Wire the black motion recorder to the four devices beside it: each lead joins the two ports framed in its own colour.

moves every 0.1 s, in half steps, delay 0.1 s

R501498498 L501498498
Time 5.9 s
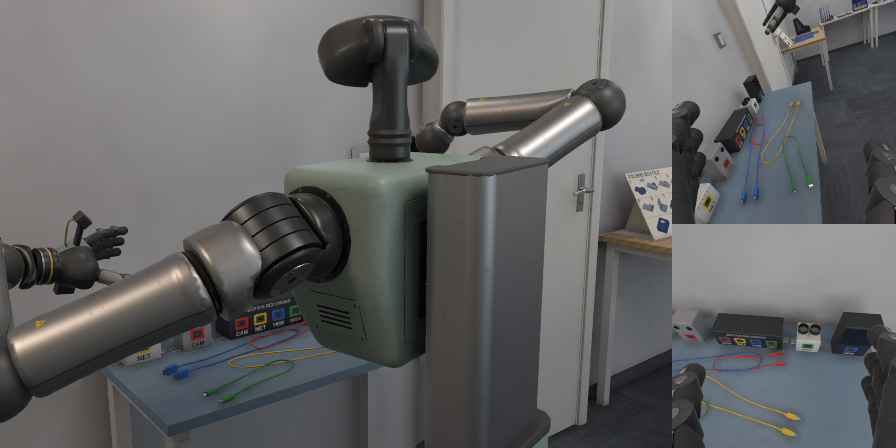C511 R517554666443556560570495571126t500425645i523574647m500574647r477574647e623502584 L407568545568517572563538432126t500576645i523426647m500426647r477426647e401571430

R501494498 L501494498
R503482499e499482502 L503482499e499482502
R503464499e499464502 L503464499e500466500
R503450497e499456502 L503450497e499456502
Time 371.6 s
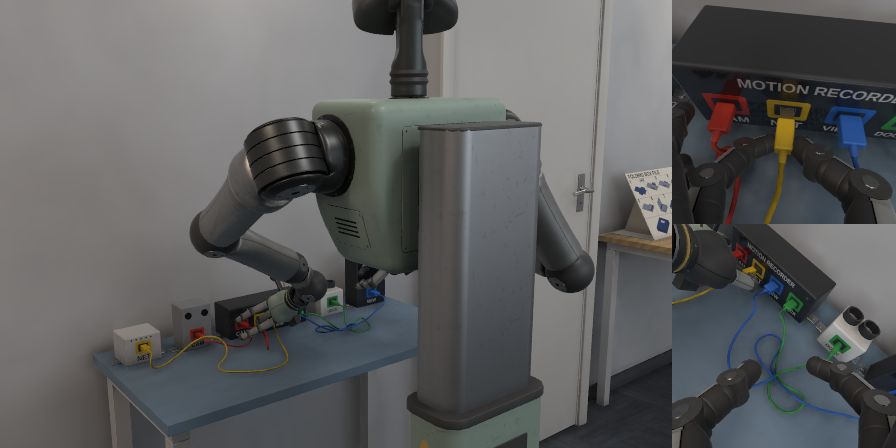C511 R512613679425557534514463592036t500472645i523602629m500526646r477603629e621589605 L449643678447559561577503564007t500513643i523423645m500488646r477415643e438561579

L498496500
hold
hold
L498498502
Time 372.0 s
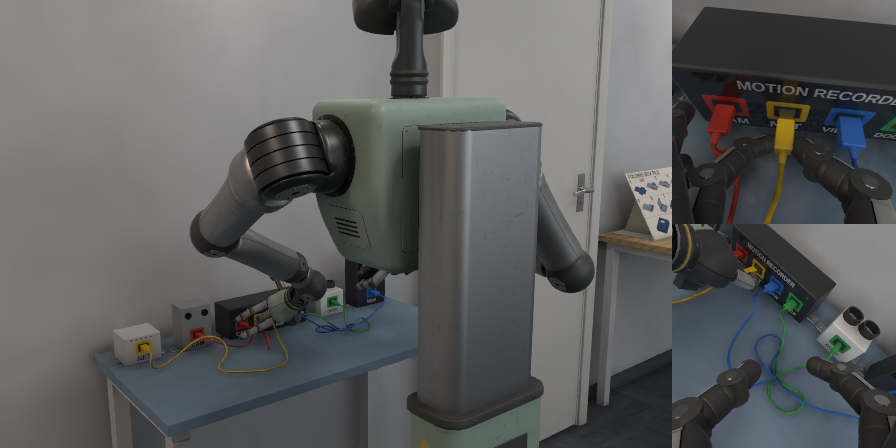C511 R513613679425557534514463592036t500472645i523602629m500526646r477603629e621589605 L449643678447559561577503564007t500513643i523423645m500488646r477415643e438561579

L496498504
L494498506
L491498507
L491498507
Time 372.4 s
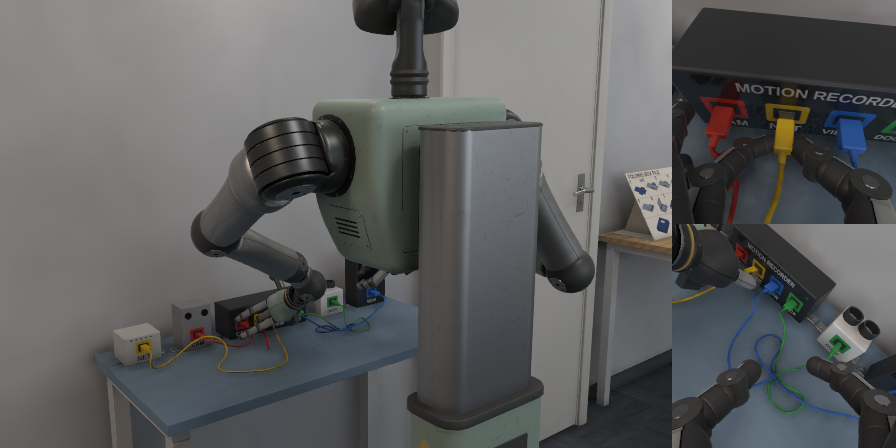C511 R513613679425557534514463592036t500472645i523602629m500526646r477603629e621589605 L449643679447559561577503564007t500513643i523423645m500488646r477415643e438561580

L491498507
L491496509
L489496511
L487498511
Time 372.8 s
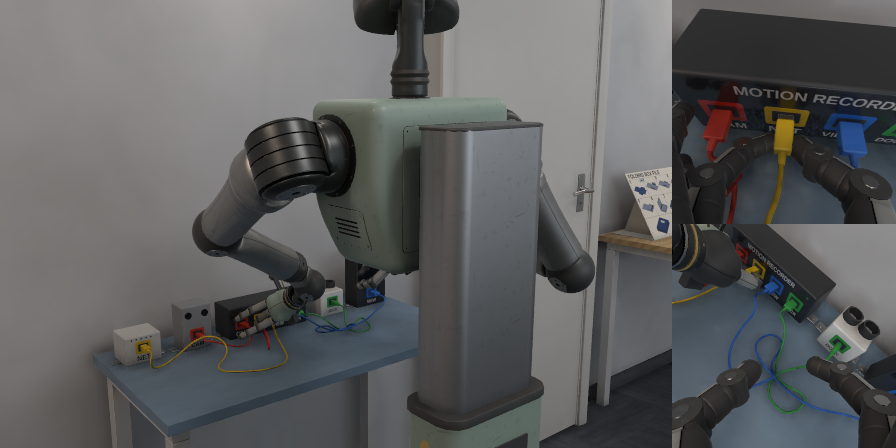C511 R513613679425557534514463592036t500472645i523602629m500526646r477603629e621589605 L449643679447559561577503564007t500513643i523423645m500488646r477415643e439561580

L487498513
L487496513
L487496513
hold
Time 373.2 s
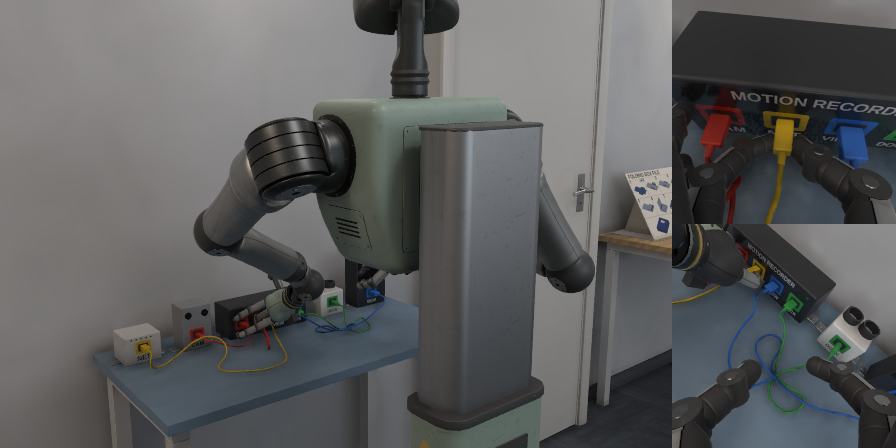C511 R513613679425557534514463592036t500472645i523602629m500526646r477603629e621589605 L448643680447559561577503564007t500512643i523423645m500488646r477415643e439561580

hold
R498500500
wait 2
L492496505
L496496502
L498496498
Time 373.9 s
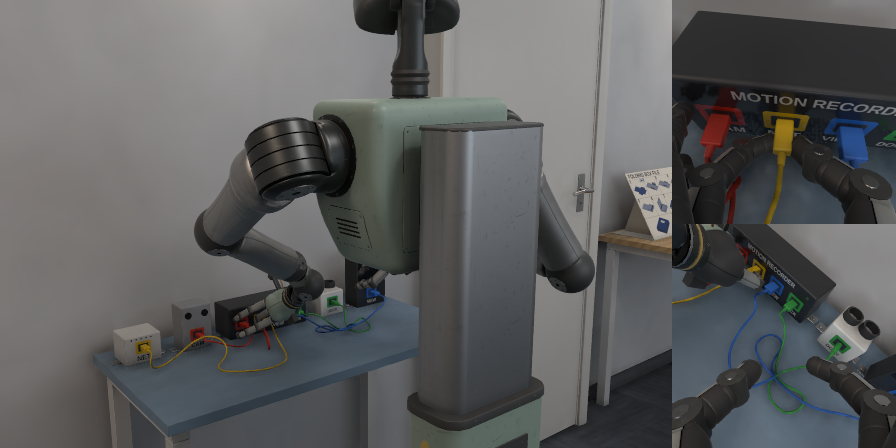C511 R512613679425557534514463592036t500472645i523602629m500526646r477603629e621589605 L448643680447559561577503564007t500513643i523423645m500488646r477415643e439561580

L500496496
L500496494
L502496494
hold
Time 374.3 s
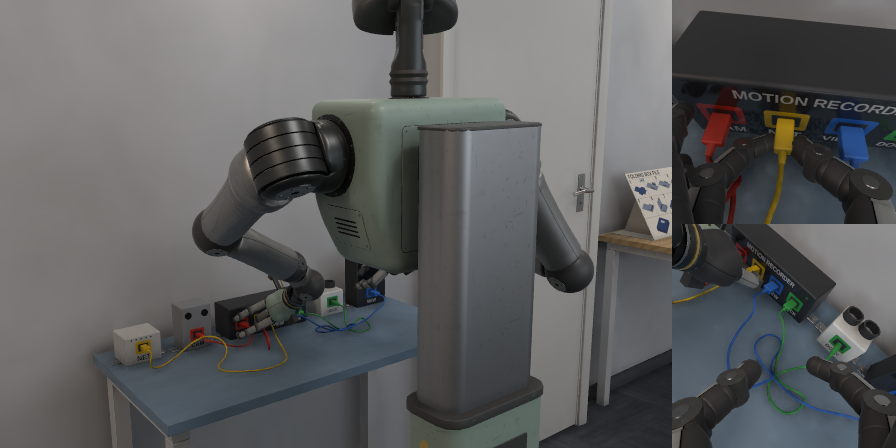C511 R512613679425557534514463592036t500472645i523602629m500526646r477603629e621589605 L448643680447559561577503564007t500513643i523423645m500488646r477415643e439561580

hold
Lt500470481i500497499m500548461r500497498
Lt500492495i500488494m500522486r500489493
Lt500521502i500483490m500484500r500483488
Lt500531502i500479485m500469501r500485489
Lt500533501m500464500r500491493
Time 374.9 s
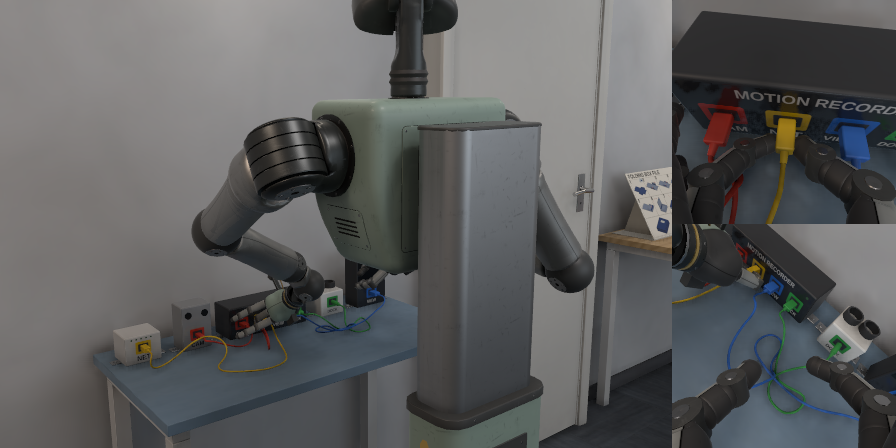C511 R512613679425557534514463592036t500472645i523602629m500526646r477603629e621589605 L448643679447559561577503564018t500520644i523410639m500484645r477406637e438561580

Lt500521500m500476500
Li500496497m500490499r500496496
Lt500511499m500490500
Lt500513500m500489501r500497497
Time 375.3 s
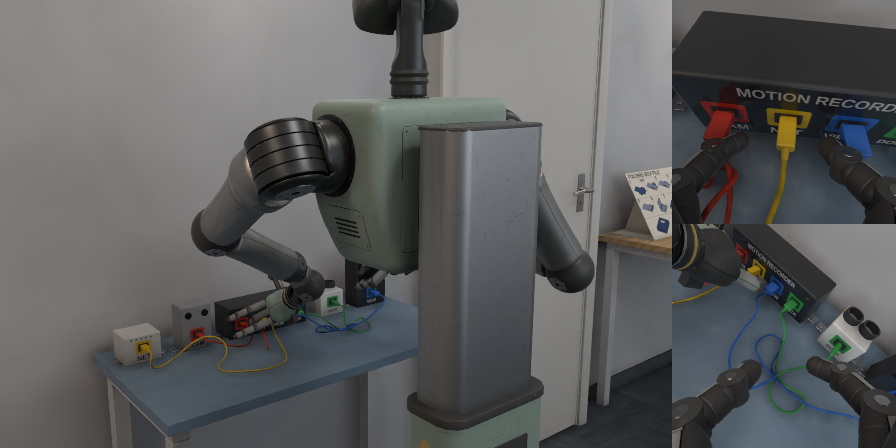C511 R512613679425557534514463592036t500472645i523602629m500526646r477603629e621589605 L448643679447559561577503564055t500537644i523397629m500464646r477401632e438561580

Lt500514500m500487501r500497498
Lt500515500m500486500
Lt500517500m500485500r500497497
Lt500518500m500483500
Lt500519499m500482499
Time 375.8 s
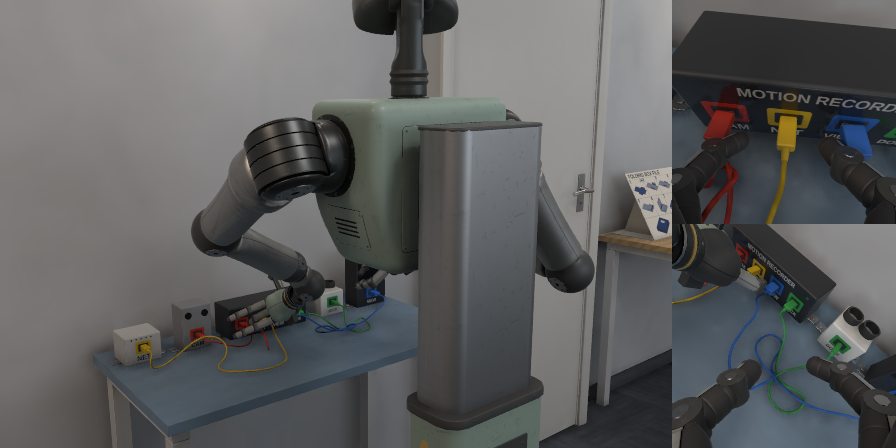C511 R512613679425557534514463592036t500472645i523602629m500526646r477603629e621589605 L448643679447559561577503564056t500538645i523398629m500464646r477398630e438561580

Lt500520499m500480500
Lt500521498m500479499
Lt500522498m500477499
Lt500523498m500476499
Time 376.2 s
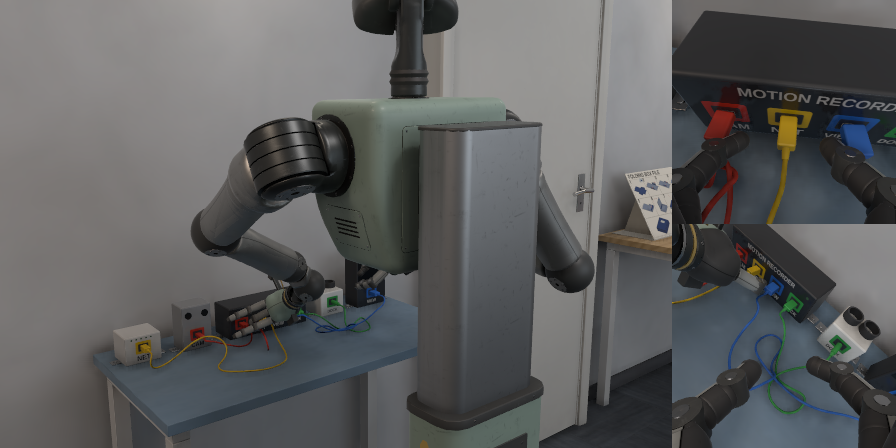C511 R512613679425557534514463592036t500472645i523602629m500526646r477603629e621589605 L448643679447559561577503564057t500539645i523398629m500464646r477397629e438561580

Lt500524498m500475498
Lt500525498m500473498
Lt500526498m500472498
Lt500527497m500471497
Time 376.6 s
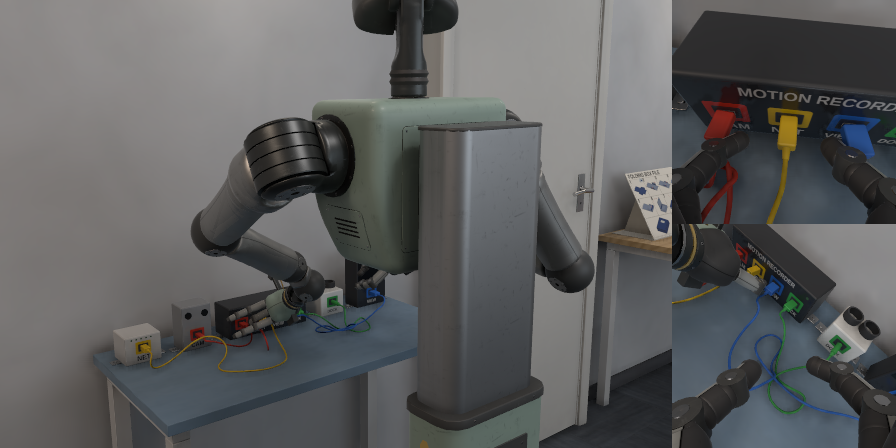C511 R512613679425557534514463592036t500472645i523602629m500526646r477603629e621589605 L448643679447559561577503564058t500540645i523398629m500464646r477397629e438561580

Lt500527497m500470497
Lt500528497m500468497
Lt500529496m500467496
Lm500466496
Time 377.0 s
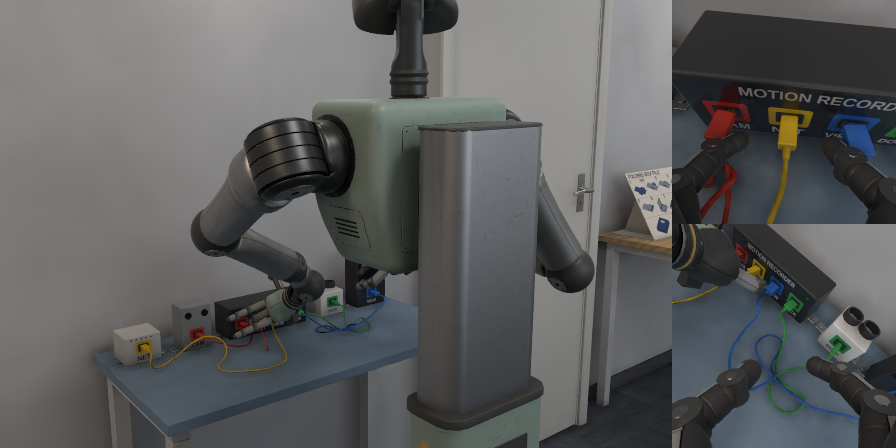C511 R512613679425557534514463592036t500472645i523602629m500526646r477603629e621589605 L448643679447559561577503564060t500541645i523398629m500463646r477397629e438561580

Lt500530496m500465496
Lt500531496m500464496
Lt500531495m500463495
Lt500532495m500462495
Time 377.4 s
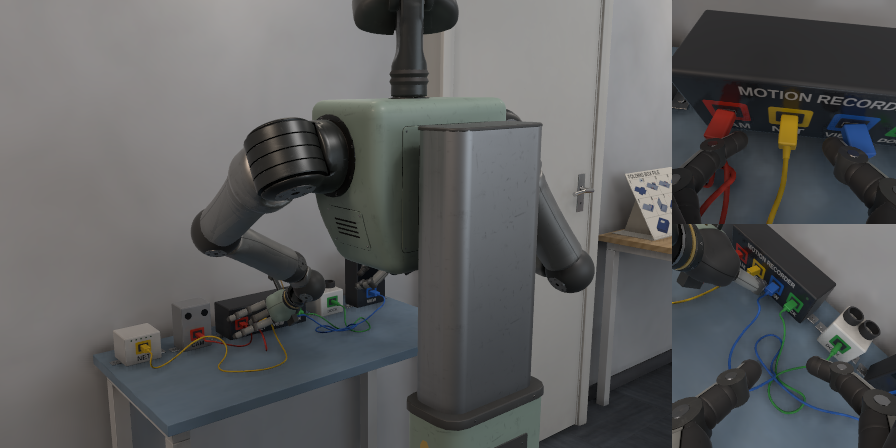C511 R512613679425557534514463592036t500472645i523602629m500526646r477603629e621589605 L448643678447559561577503564061t500541645i523398629m500462647r477397629e438561580

Lm500462494
Lt500532494m500461493
Lt500533494m500460493
Lm500460493
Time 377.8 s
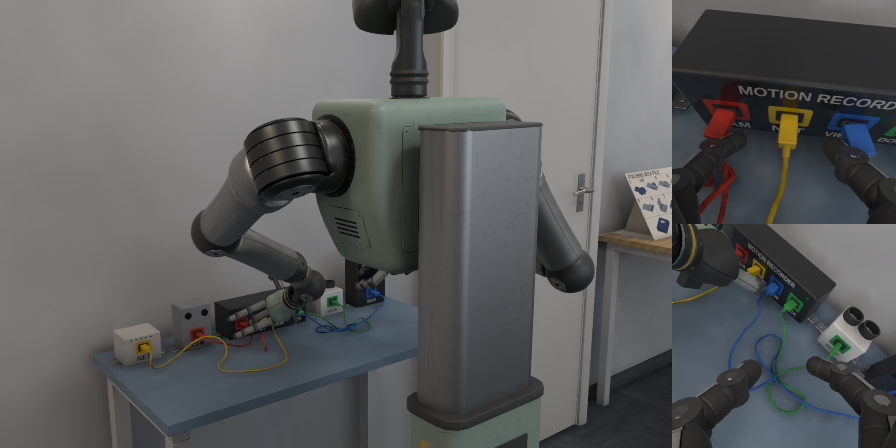C511 R512613679425557534514463592036t500472645i523602629m500526646r477603629e621589605 L448643678447559561577503564063t500542645i523398629m500461647r477397629e438561580

Lm500459492
L500498506t500533494
Lm500458492
hold
